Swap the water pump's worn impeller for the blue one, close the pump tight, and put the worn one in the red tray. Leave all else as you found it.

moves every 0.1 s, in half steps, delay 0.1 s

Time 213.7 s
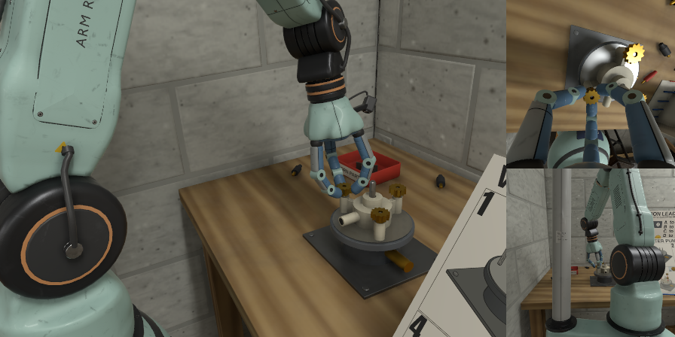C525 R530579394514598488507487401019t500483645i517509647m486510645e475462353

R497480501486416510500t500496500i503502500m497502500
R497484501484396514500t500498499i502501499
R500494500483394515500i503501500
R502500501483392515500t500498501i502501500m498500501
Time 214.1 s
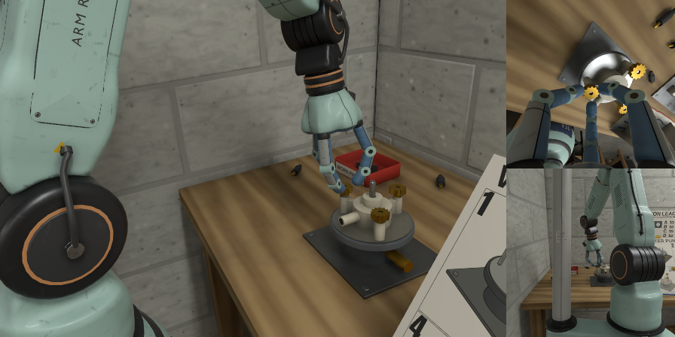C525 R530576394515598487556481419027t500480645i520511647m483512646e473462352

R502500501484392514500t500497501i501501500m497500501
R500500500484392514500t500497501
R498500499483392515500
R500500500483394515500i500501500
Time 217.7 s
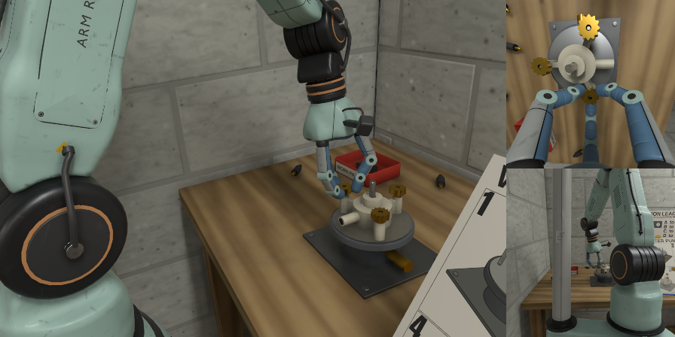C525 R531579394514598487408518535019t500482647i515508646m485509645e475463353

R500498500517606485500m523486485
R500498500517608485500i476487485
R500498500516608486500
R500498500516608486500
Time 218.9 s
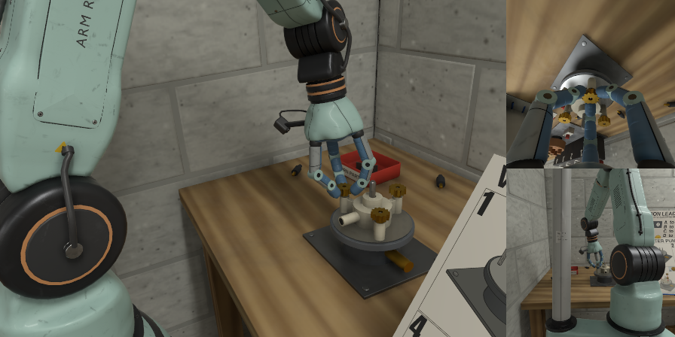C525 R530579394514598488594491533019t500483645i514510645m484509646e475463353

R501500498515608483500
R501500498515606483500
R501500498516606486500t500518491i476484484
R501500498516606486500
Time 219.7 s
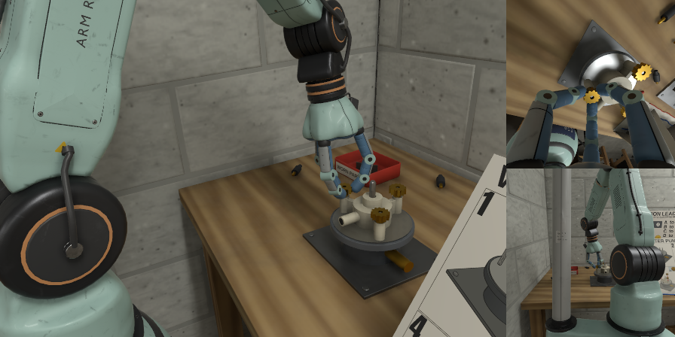C525 R530579394514598488535484408019t500484645i517509647m486511646e475463353

R501500498503524495500m521483484
hold
hold
R501498498t500514493i478489487m517487489
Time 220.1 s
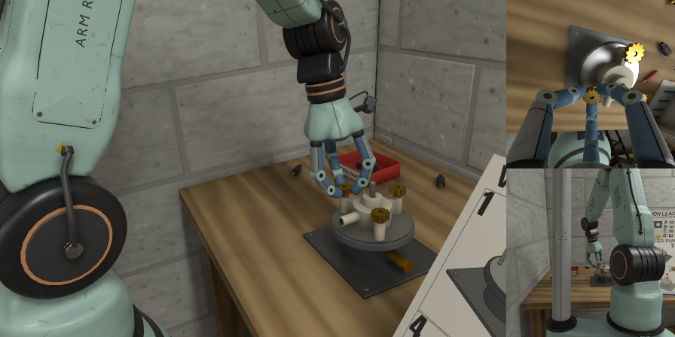C525 R530579394515598488506487401019t500483645i517509647m486510645e475462353

R500496500497492501500t500505498i492496497m506495497
R499488502491454506500t500499500i501500500m499501500
R497480501486414510500t500497500i503501500m498502500
R497484501484394514500t500496499i504501499m498502499
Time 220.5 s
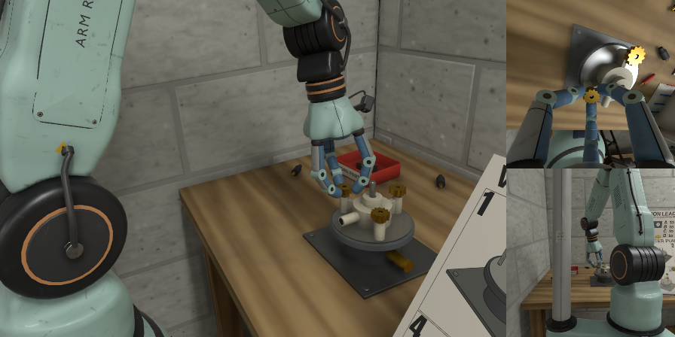C525 R530578394514598488520485403022t500482646i517510648m484510646e475462353

R497494501483392513500t500497500
R502500501483392513500t500497501i503502500m497501501
R502500501483392515500t500498501i501502500m497500501
R501500498483392515500m497500501
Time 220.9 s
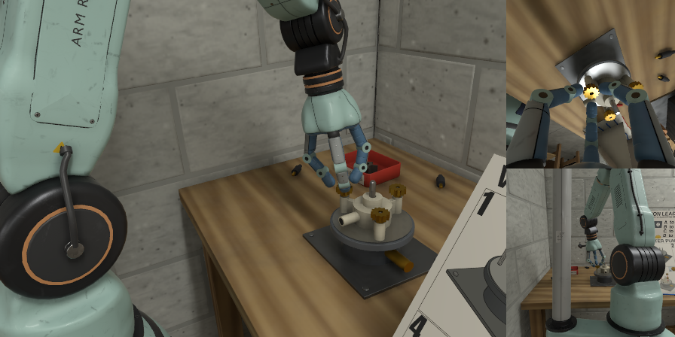C525 R530576394515598487584480450029t500478646i521511647m482512645e473462352

R500500500483392515500t500499500
R500500500484394514500t500499500
R500502500484392514500
R500500500483390515500
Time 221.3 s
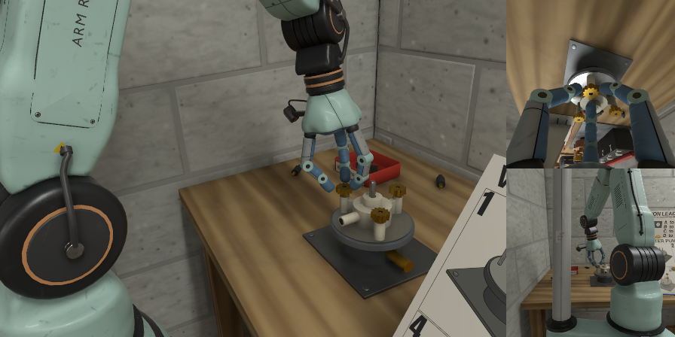C525 R530576394515598487595489528032t500476646i521512647m480512646e473462352

R500500500483392515500
R500500500484392514500
R500500500484392514500m499500501
R500500500483392515500
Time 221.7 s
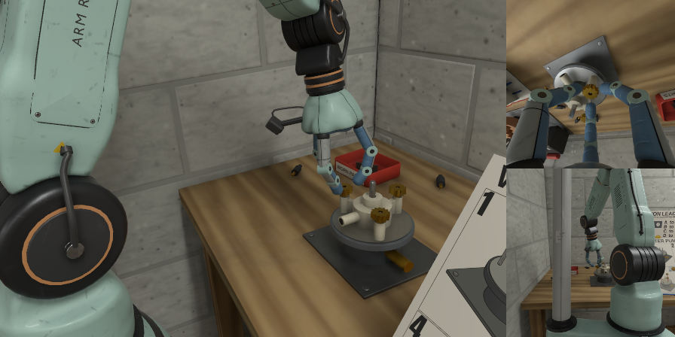C525 R530576394515598488545504589032t500476646i521512647m480512646e473462352

R500500500483392515500
R500500500484392514500
R500500500484392514500
R500500500484392514500
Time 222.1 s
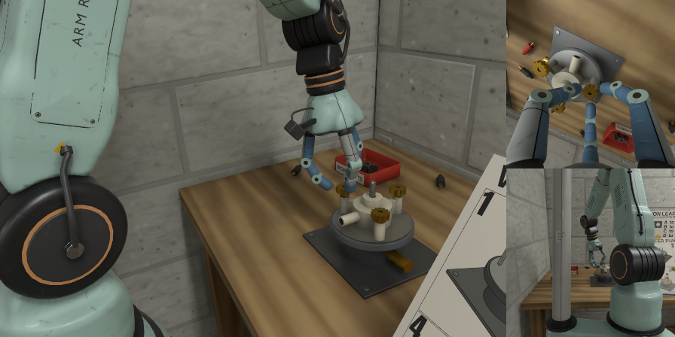C525 R530576394514598488466517592033t500476646i521512647m479512647e474462352

R500500500484390514500
R500500500484392514500
R500500500483394513500
R500504500483392513500
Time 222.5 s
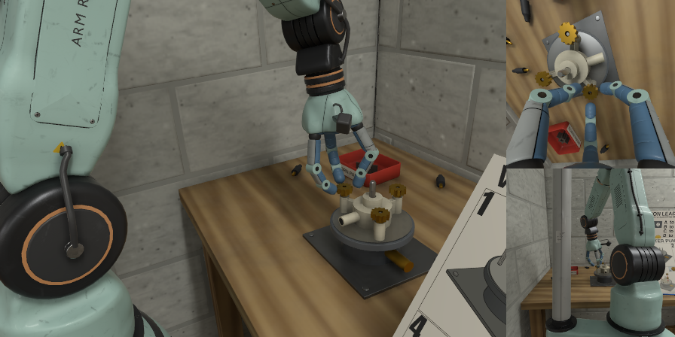C525 R530576394514598488409518536033t500476646i521512647m479512647e473462352

R500508500483392515500
R501512498483394515500
R504516498485398512500
R501510498493436507500
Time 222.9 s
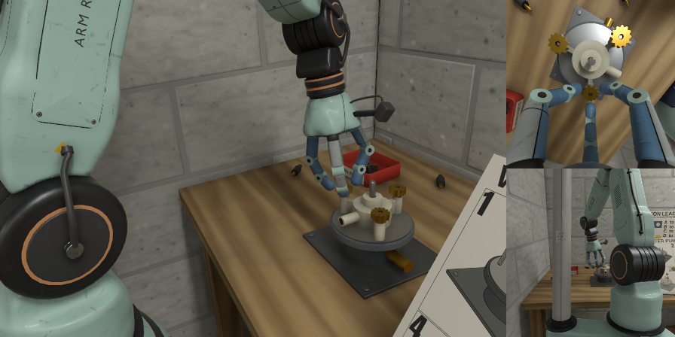C525 R530578394514598487410507457033t500476646i521512647m479512647e474462353

R501504498498476503500
hold
R500500500
Rt500504500i495497500m505497500
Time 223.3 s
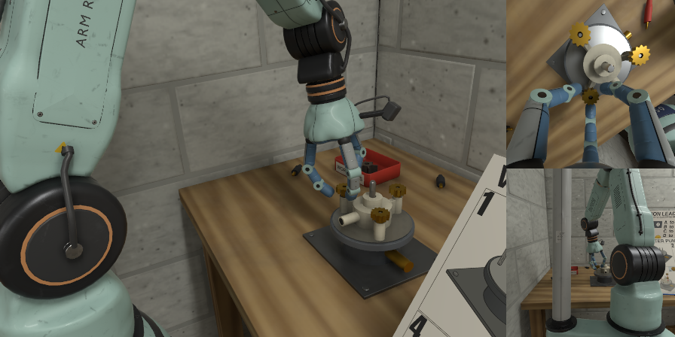C525 R531579394515598488426503433033t500476646i521512647m479512647e475462353

R497498501500502500500
R497498501500504500500t500504501i495497500m505497500
R499500502500506500500t500504500i496497499m504498499
R500500500501512498500t500503498i495497497m505497497
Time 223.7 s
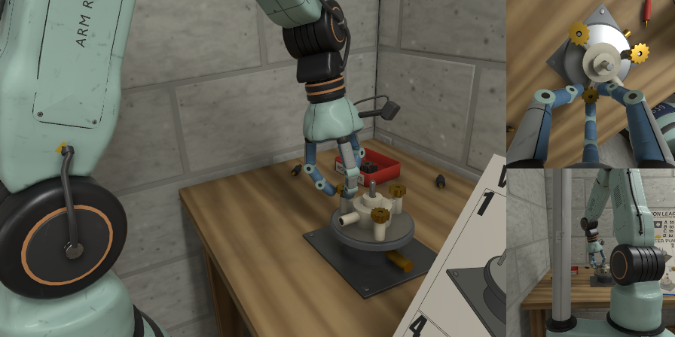C525 R530579394514598488424503435024t500479647i517510647m483510647e475462353

R500500500507546493500t500509495i487493493m512493493
R500500500512586489500t500514493i481490489m518489489
R500500500516604486500t500515493i480489488m519489489
R500500500517608485500t500517491i478489486m520488487
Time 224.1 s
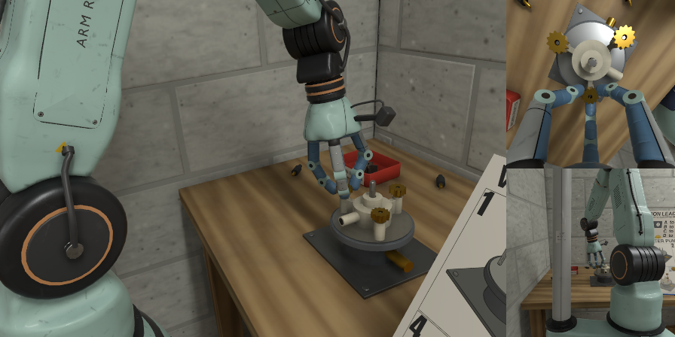C525 R530579394514598487404511474020t500481646i516508646m485509646e475463353

R500498500517608485500t500519490i476488485m522486485
R500498500516608486500t500520489m523486484
R500498500516606486500i476488485
R500498500516608486500
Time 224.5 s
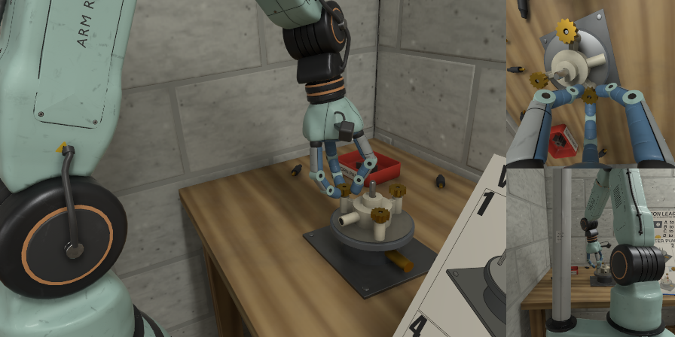C525 R530579394514598487422519560019t500481646i515508645m485508646e475463353

R500498500517608485500
R500498500515606483500t500521489i478488487m524486484
R498498499514608485500
R499498497516608486500
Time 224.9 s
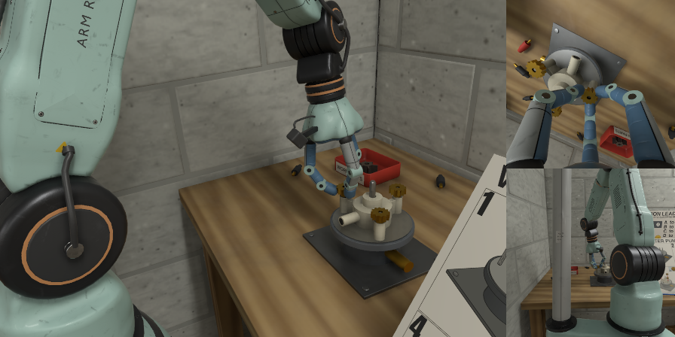C525 R530579394515598487482515597019t500481646i514508644m484508646e475463353

R501500498517608485500
R500500500517608485500i480486488m526485482
R498500499517608485500
R498500499514606485500
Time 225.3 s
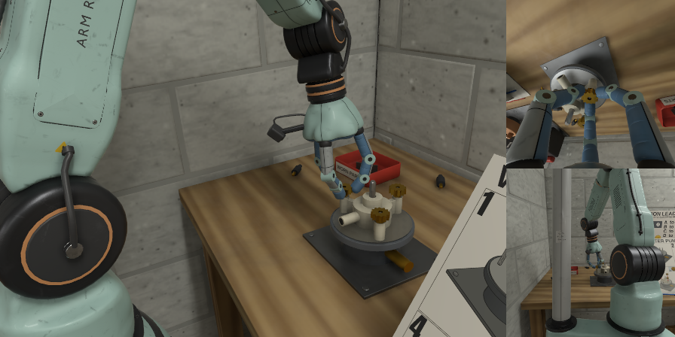C525 R531579394514598488559501581019t500482646i513509644m484508647e475463353

R498500499514606485500
R498500499516608486500
R498500499517608485500t500518490i479484486m527484480
R500500500515608483500
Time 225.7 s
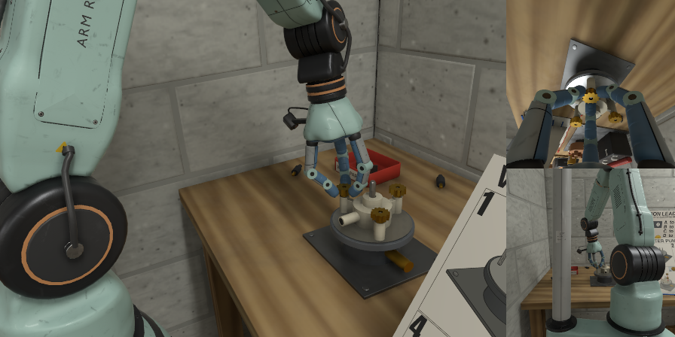C525 R530579394514598488599486503019t500483645i514510645m484510647e475462353

R500500500514606485500
R500500500516606486500
R500500500517608485500t500516491i476484484m526483481
R500500500515608483500
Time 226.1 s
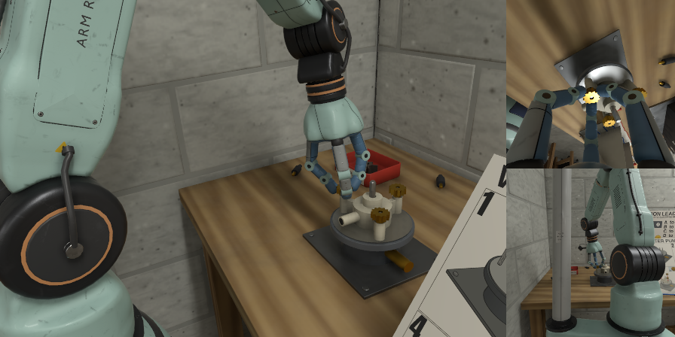C525 R530579394514598488576481438019t500484644i516509646m486510646e475463353

R500500500514608485500
R500500500514600485500t500517492i474486483m523482482
R500500500508564491500
hold
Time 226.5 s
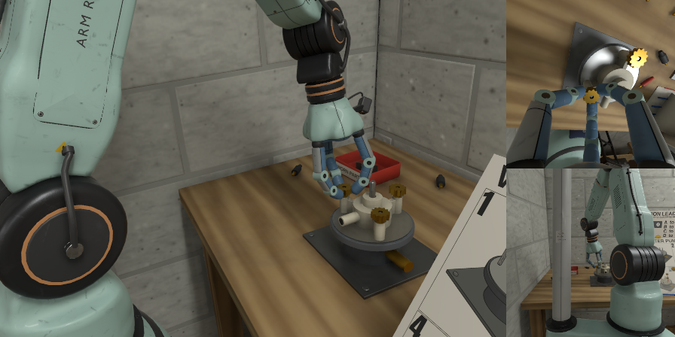C525 R530579394515598487512486402019t500483644i517509647m487510646e475462353

R500500500501504498500t500515493i475489485m519484486
Rt500512495i480491489m515487490
hold
Rt500509496i484493492m511490493
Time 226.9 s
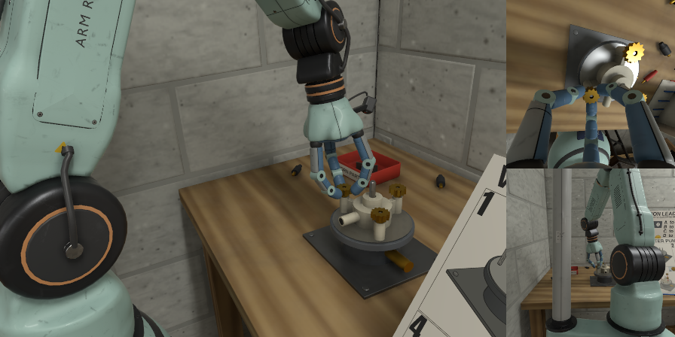C525 R530579394515598488507487401020t500482645i517509647m486510646e475462353

Rt500503499i494498498m504496498
R499496502497492501500t500499500i501500500m499500500
R499488502491452506500t500497500i503501500m498501500
R498482503485410512500t500497500i503501499m498501500
R499486502484390514500
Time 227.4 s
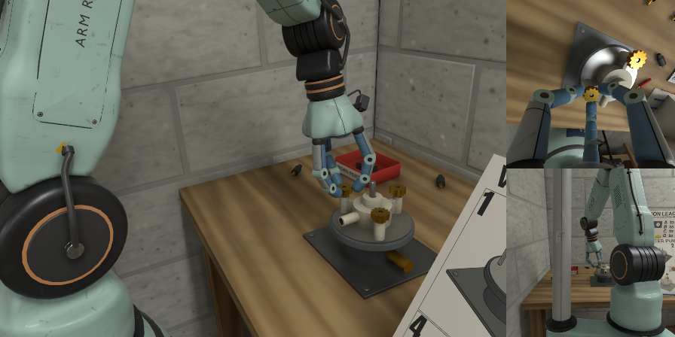C525 R530578394515598487531483406025t500480645i519510647m484511646e474462353

R500494500483386515500t500500499i502501500m498502500
R500500500483386515500t500499501i501502500m497501500
R500502500483386515500t500498501m496501500
R500500500483388515500t500497501
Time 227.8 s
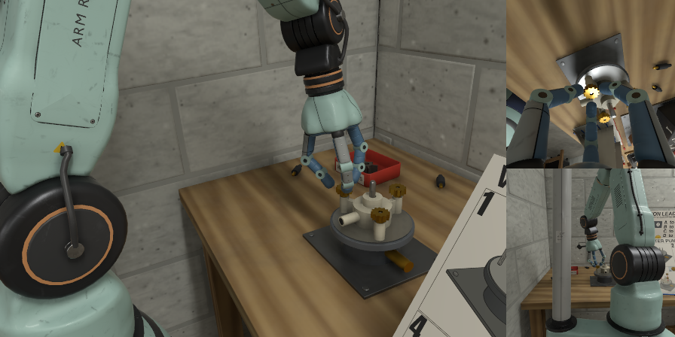C525 R530576394515598488591482464029t500478645i521512647m482512646e473462352

R500500500483388515500t500498501
R500500500483386515500
R500500500482386514500
R500500500482386514500
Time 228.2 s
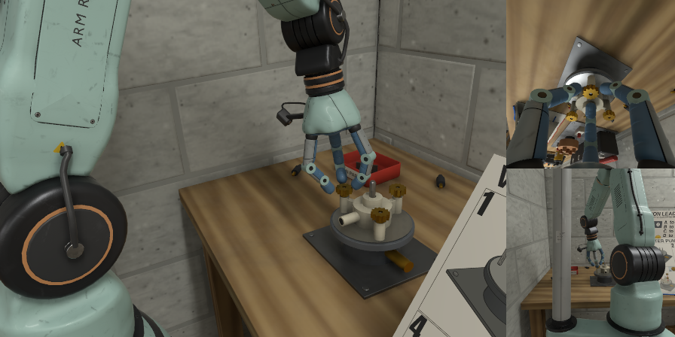C525 R530576394515598488588493547033t500476647i521512647m479512646e474462352

R500500500483386515500
R500500500483386515500
R500500500483386515500
R500500500483386515500
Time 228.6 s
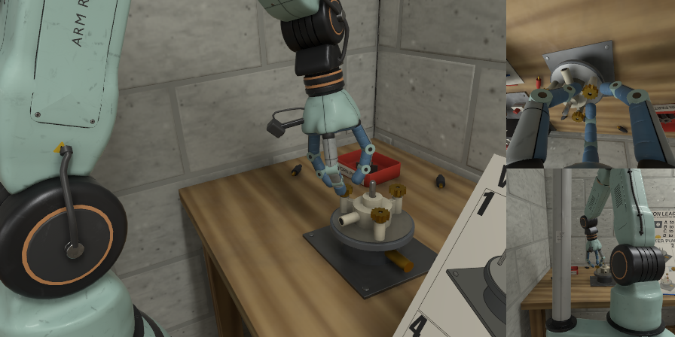C525 R530576394515598488523509597033t500476647i521513647m479512646e473462352

R500500500482386514500
R500500500482388514500
R500502500483386515500
R500504500483386515500
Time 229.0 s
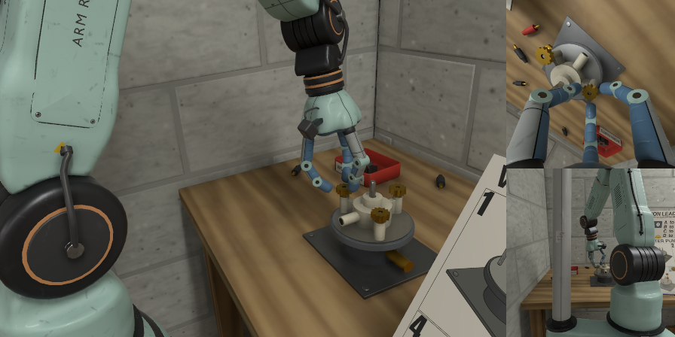C525 R530576394515598487442519579033t500476647i521513647m479512646e474462352

R501508498483386515500
R501512498483386515500
R503514499484394514500
R501510498490434508500
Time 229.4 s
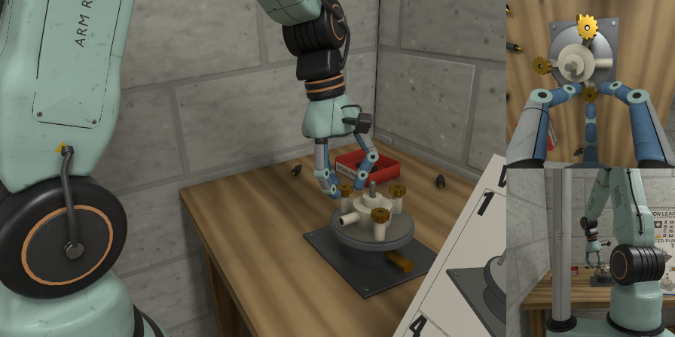C525 R530579394514598487401515506033t500476647i521513647m479512646e474462353

R501504498496476502500
hold
hold
R499500502500502500500t500505500i495497500m503498501
R499500502501504498500
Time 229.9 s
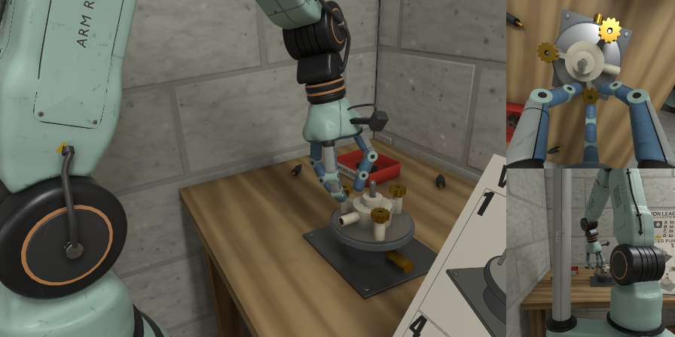C525 R530579394515598487402513486033t500476647i521513647m479512646e475463353

R500500500501504498500t500505500i495497500m504497500
R500500500503512499500t500501500i496497500m505497500
R500500500508548495500t500506497i492495496m508495496
R500500500512588489500t500511495i487493493m512493494
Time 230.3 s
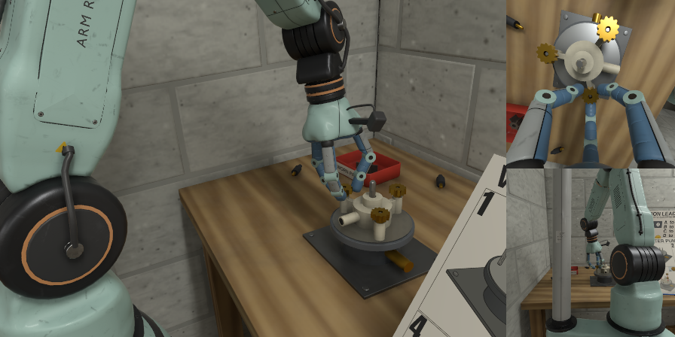C525 R530579394515598488401514495023t500480647i517509648m484510647e475463353

R500500500516606486500t500513494i485492491m513492492
R500500500517608485500t500515493i483491490m515491491
R500498500517610485500t500517492i481490489m517489489
R500498500516610486500t500518491i479489488m520488487
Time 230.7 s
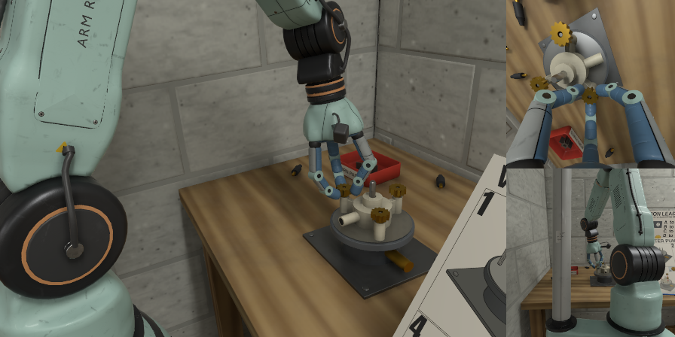C525 R530580394515598488422519559020t500481646i515508646m485509646e475463353

R500498500516610486500t500520489i478488486m522486485
R500498500517608485500t500521488i477487484m524486483
R498500499517610485500i477487485
R500498500517610485500t500520489
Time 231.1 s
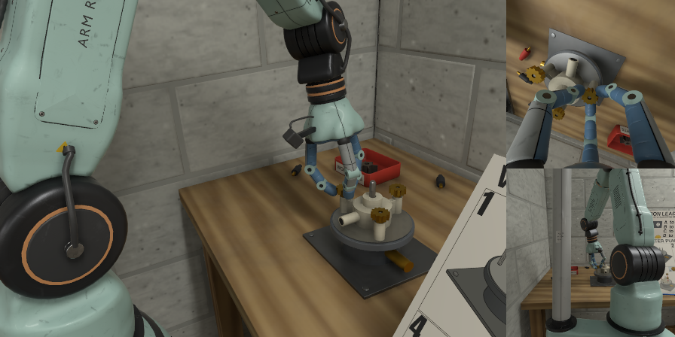C525 R530580394514598488502512599019t500482646i514509645m484509646e475463353

R500498500517610485500
R500498500517608485500
R500500500516608486500
R500500500516610486500
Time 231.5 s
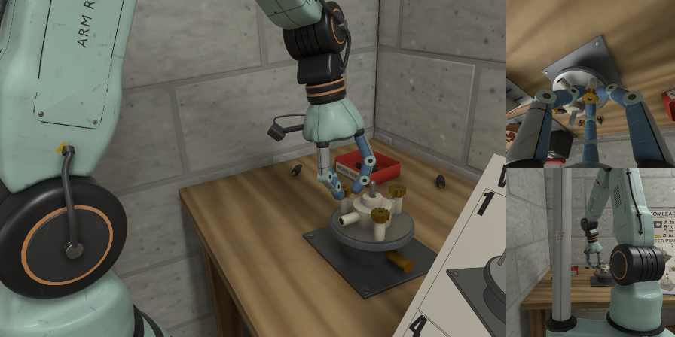C525 R530580394514598488567499574019t500483645i514510645m484509646e475463353

R500500500515610483500i478485486m525484482
R500500500515610483500
R500500500517610485500t500517491i477484484
R500500500517608485500
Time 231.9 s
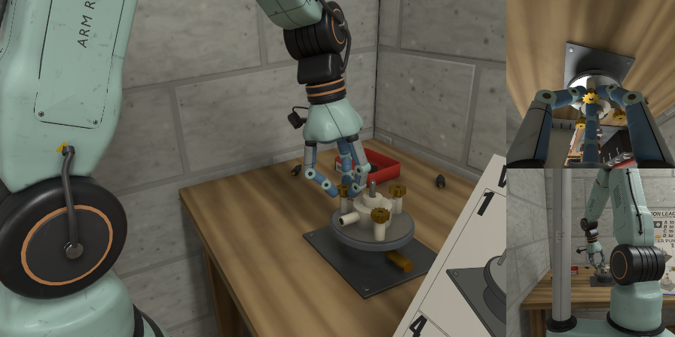C525 R530580394514598487599486501019t500484645i515510646m484510646e475463353

R500500500515608483500
R500500500515608483500
R500500500515610483500t500516492i475485482
R500500500514602485500
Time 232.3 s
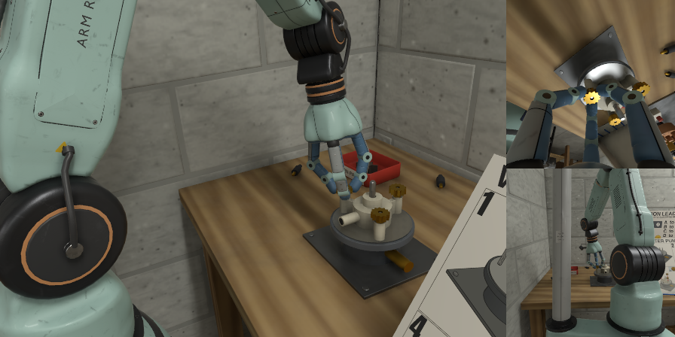C525 R530580394514598488558482421019t500484644i516509647m486511646e475463353

R500500500508564491500t500511496i479490488m516485489
R501500498502524497500t500510496i479491488m514484489
Rt500511495i476491486m514483488
Rt500514493i474491484m516482486
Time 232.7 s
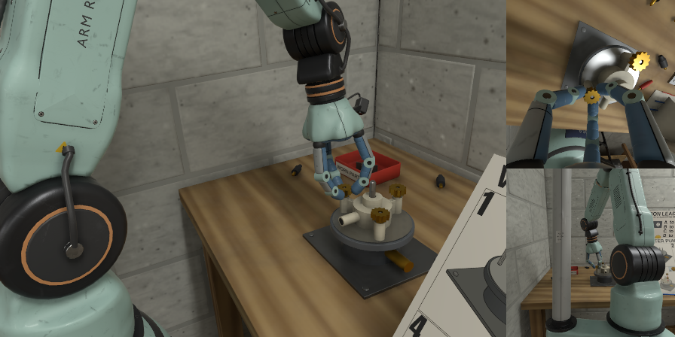C525 R530580394514598487523484404020t500483645i518508647m487512646e475463353

Rt500517492i472490482m519481485
Rt500518491i471489481m519480484
Rt500509496i484494492m511490493
R500498500t500499500i500499500m501500500
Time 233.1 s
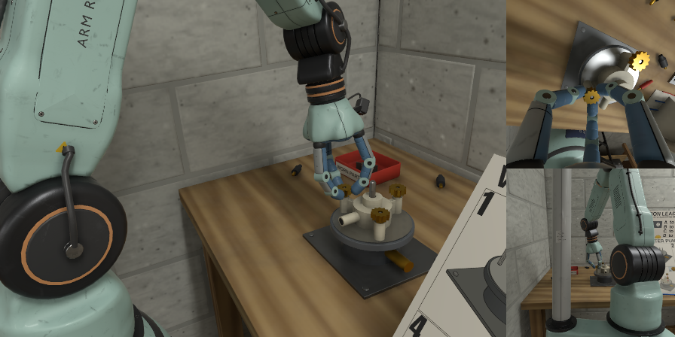C525 R530580394514598487523484404020t500483645i517508647m487511645e475463353

Rt500498500i502501500m498501500
Rt500496500i503502500m496502500
Rt500493500i506505499m493502500
Rt500492501m493501500
Rt500495501i503503500m494500501
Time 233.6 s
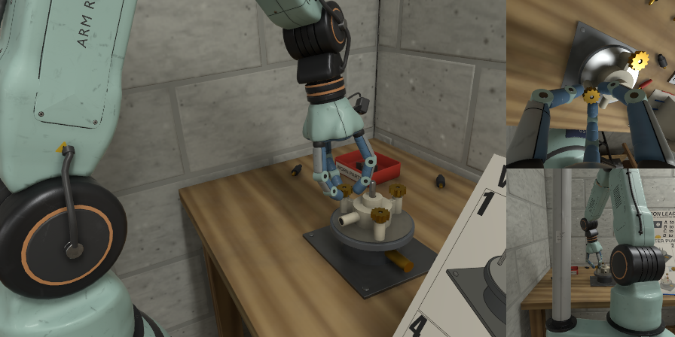C525 R530579394514598487522484404029t500478645i521510647m483514646e475463353

hold
Ri499501500
hold
R500482500
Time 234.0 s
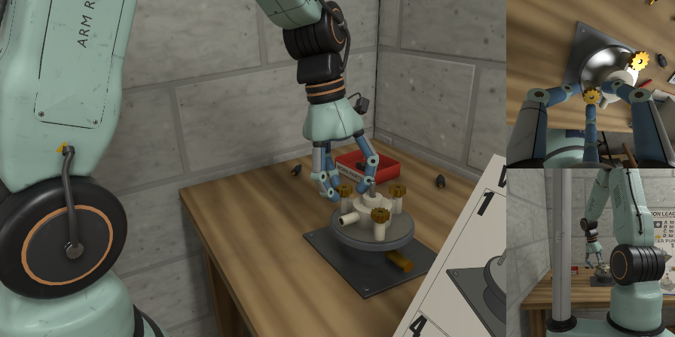C525 R530579394514598487522484404038t500473646i524514647m477513646e475463353

R500454500
R512428500503500502500
R535414501507500507500
R557418500510500514500
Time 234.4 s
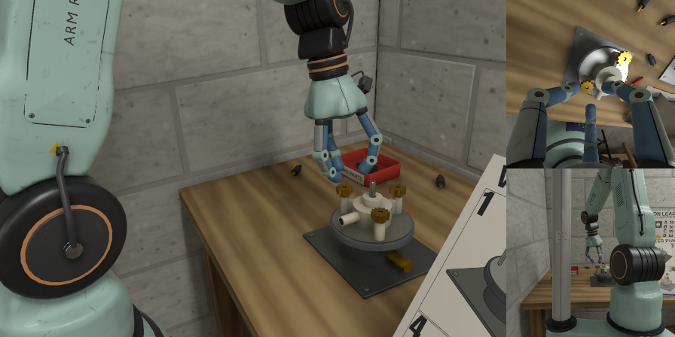C525 R532568394513598489523486404038t500473646i523514647m477513646e472461350

R571434500514500516500
R569448499512500515500
R555462499509500513500
R535476501507500507500
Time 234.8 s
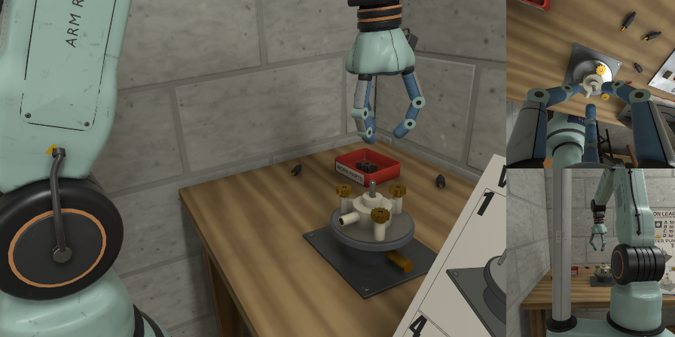C525 R546554394503600498524497403038t500473646i523514647m477513646e475462349

R516490501
hold
R500500500500500500500
hold
